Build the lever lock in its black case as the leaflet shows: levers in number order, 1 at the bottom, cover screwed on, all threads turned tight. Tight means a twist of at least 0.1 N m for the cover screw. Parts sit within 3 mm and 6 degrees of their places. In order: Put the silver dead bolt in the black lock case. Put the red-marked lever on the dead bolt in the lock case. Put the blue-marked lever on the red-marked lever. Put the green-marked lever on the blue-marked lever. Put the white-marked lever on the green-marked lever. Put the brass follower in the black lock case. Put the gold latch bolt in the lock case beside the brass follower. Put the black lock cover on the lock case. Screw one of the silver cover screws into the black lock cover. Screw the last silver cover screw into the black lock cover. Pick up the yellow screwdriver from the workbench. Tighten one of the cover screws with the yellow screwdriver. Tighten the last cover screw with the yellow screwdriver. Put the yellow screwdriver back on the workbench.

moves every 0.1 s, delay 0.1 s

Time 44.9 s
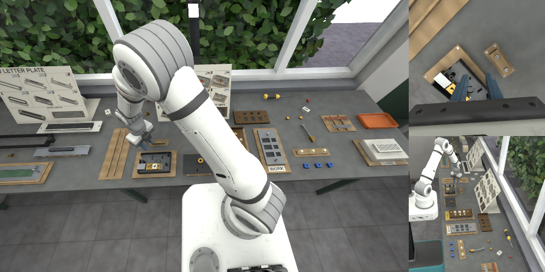C557 R432665345500600499558500581033e481536309

R485500552503539501500
R486500552504539501500
R486500552505539500500
R486500552506539500500
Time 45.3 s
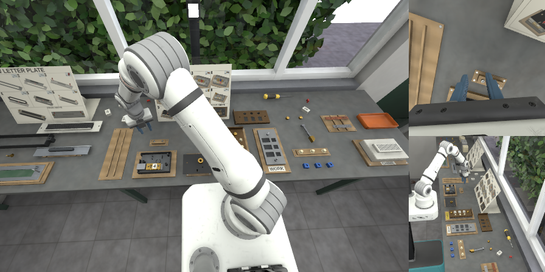C557 R426665366501600503593498538033e478545319

R486500552507539500500
R487499552508539499500
R487499552508539499500
R488501549508537499500
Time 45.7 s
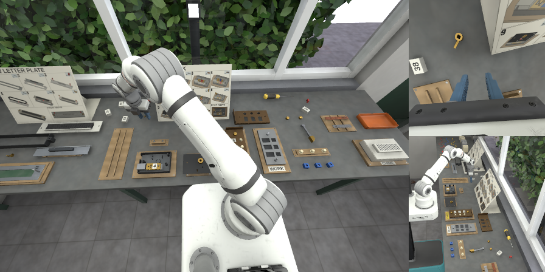C557 R419665391507599512597496475033e472561330

R490503543508532499500
R492506532506524500500
R495509518504514500500
R498511508502506500500
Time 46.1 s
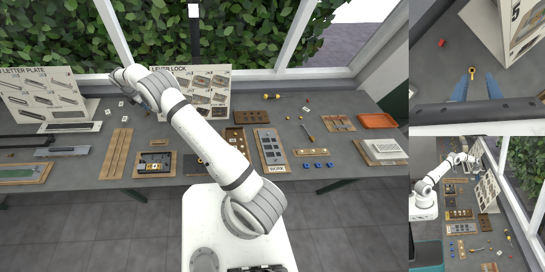C557 R416667406514598516580499440033e469575335

R499508502501502500500
R499505500
hold
hold
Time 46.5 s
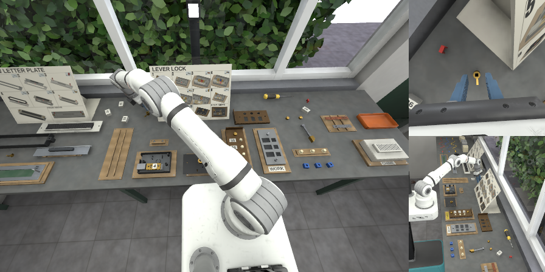C557 R415670408515597517576500435033e468580336

hold
R499506500500501500500
R498513499500502500500
R498520499500503500500
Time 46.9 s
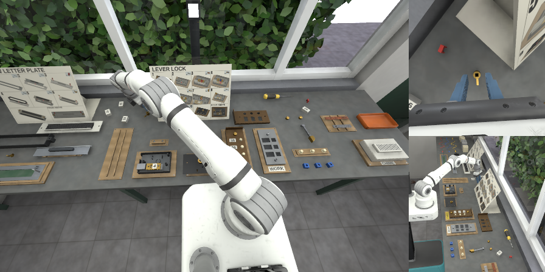C557 R415673408515597517575500434033e467582337

R498519500
R500517500
R500513500
R500509499
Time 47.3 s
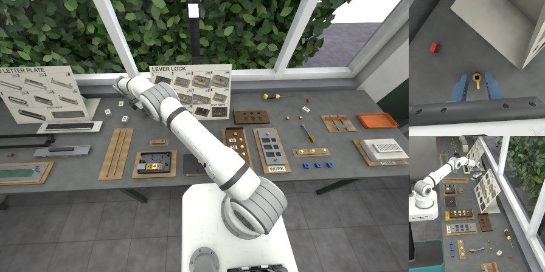C557 R414680408515597517574500433033e466586337

R500506500
hold
hold
hold
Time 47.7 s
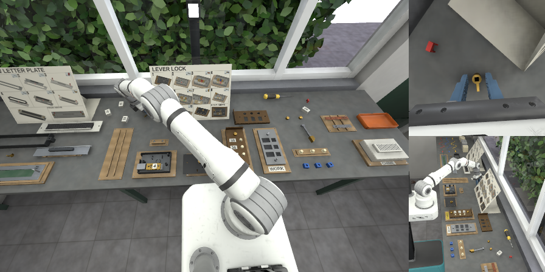C557 R414682408515597517574500433033e466588338

hold
R500500499
R500500499500500500467
hold
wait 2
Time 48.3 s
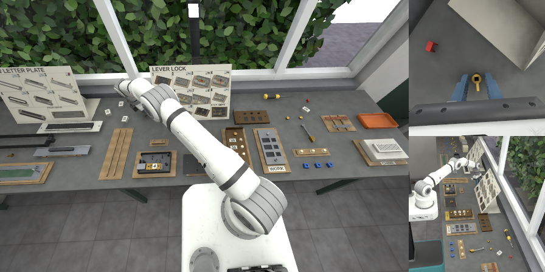C557 R414682408515597517574500433023e466588337

hold
hold
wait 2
R500495500
R500486500
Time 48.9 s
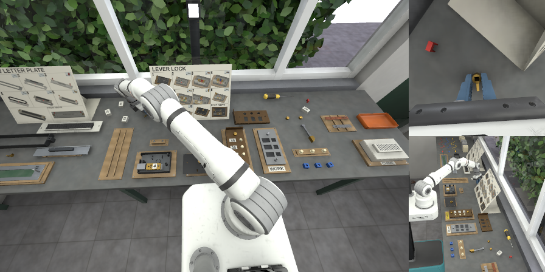C557 R414682408515597517574500433017e466588337

R501474500500499500500
R501463498499497500500
R503464490496486501500
R507477476492468502500
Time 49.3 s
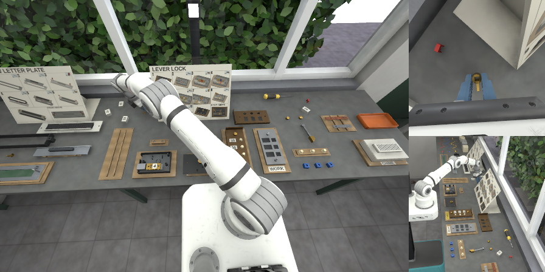C557 R414673407515597517576500435017e467581336

R511490467490454502500
R512496463489450502500
R512499463490449501500
R513500463491448501500
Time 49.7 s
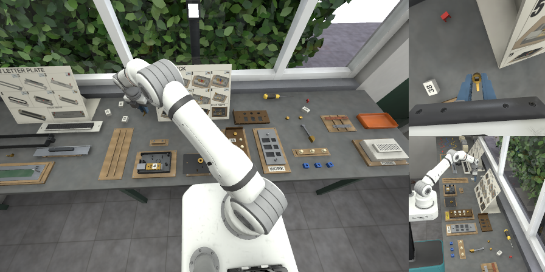C557 R418666396504599509599497486017e473563332

R514500463493447500500
R514500463496447500500
R514500464498447500500
R514499464499447500500
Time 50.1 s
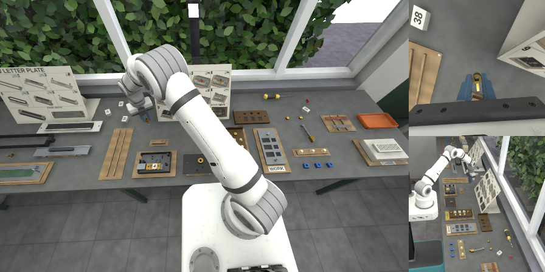C557 R424666380500600501582500557017e477552327

R514499464500447499500
R514500464501447499500
R514500464500447500500
R514500464500447500500
